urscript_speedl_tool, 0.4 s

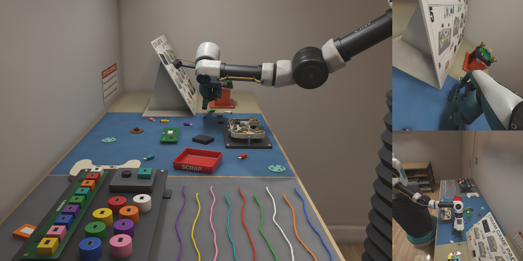R 34 336 1281, 0 100 0, 12 0 99, 27, tips 17 18 107, 16 75 108, 7 44 68, -10 41 61, -21 40 55. Base. Camera 372, 0 31 95, 100 0 0

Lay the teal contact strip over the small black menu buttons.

speedl(in_tool([-0.001, 0.000, -0.052, 0.00, 0.00, 0.00]), a=5)
rq_move(193)
set_thumb([0.000, 0.000, 0.000])
set_index([0.000, 0.000, 0.000])
set_middle([0.000, 0.000, 0.000])
set_ring([0.000, 0.000, 0.000])
set_little([0.000, 0.000, 0.000])
set_base([0.000, 0.000, 0.000])
